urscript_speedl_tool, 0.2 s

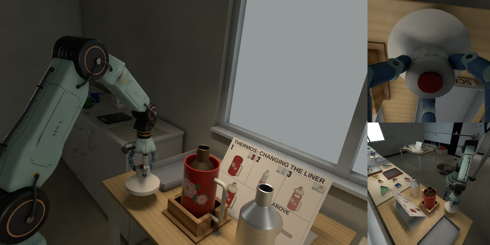R -127 543 876, -1 100 -1, -29 1 96, 50, tips 0 -32 146, 30 17 146, -28 16 145. Camera 700, 3 35 94, 100 -7 0

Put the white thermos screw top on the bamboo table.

speedl(in_tool([0.013, 0.012, 0.181, -0.02, -0.02, 0.44]), a=5)
rq_move(193)
set_thumb([0.000, 0.000, 0.000])
set_index([0.000, 0.000, 0.000])
set_middle([0.000, 0.000, 0.000])
